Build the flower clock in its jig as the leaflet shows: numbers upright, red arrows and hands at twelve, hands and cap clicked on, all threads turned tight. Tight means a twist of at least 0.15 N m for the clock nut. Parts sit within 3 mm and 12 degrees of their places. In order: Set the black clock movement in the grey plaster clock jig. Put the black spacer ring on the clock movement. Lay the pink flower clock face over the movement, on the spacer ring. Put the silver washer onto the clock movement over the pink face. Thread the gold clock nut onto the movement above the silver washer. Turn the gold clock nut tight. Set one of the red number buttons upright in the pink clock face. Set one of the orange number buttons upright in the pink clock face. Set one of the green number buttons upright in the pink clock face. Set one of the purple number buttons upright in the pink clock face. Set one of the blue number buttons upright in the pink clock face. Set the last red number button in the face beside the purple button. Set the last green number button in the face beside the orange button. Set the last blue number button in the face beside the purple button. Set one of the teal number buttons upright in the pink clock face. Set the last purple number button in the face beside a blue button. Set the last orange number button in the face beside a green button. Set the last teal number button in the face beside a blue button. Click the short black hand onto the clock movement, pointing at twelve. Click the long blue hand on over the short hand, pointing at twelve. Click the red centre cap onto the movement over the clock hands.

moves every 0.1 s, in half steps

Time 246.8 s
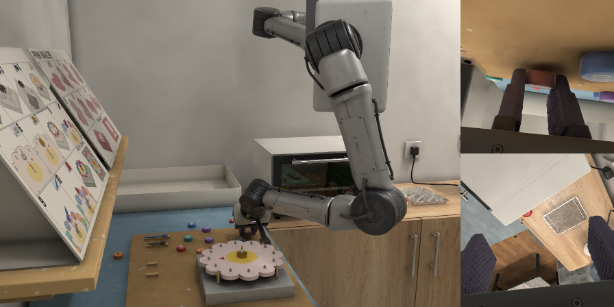C512 R613516725500600500527500596094e534472702 L511629573487576563402500480025e583586496

L500506502
hold
hold
hold
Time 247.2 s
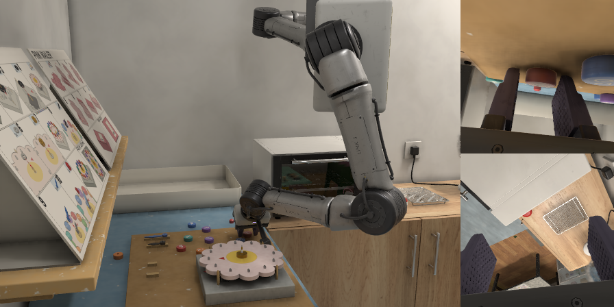C512 R613516725500600500527500596094e534472702 L512629574487576563402500480036e583586496

hold
hold
L500486500494500498500
L500474500484500497500
L500480502472502496500
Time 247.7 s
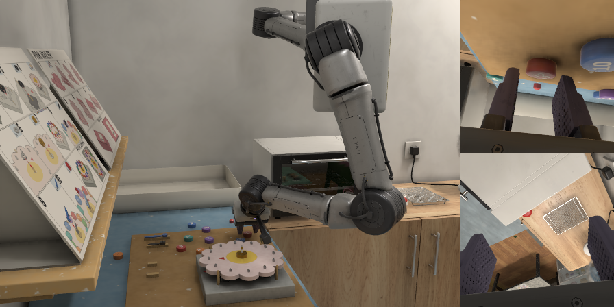C512 R613516725500600500527500596094e534472702 L512627573488580559402500480036e583586498

L500494502461502492500
L498498500455502491500
L498498500453500491500
L500498498455500493500e460512540
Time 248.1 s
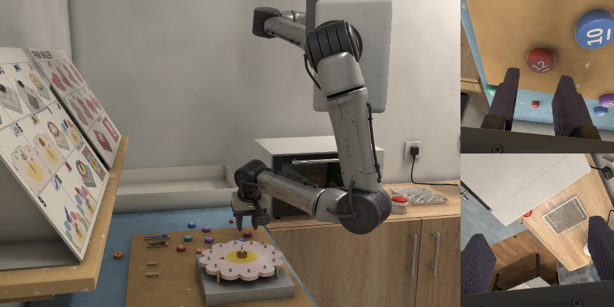C512 R613516725500600500527500596094e534472702 L511626573494595531402500481036e577589507

L502498500457502492500
L500498498461502492500
L500496500468500494500
L500498500482500497500
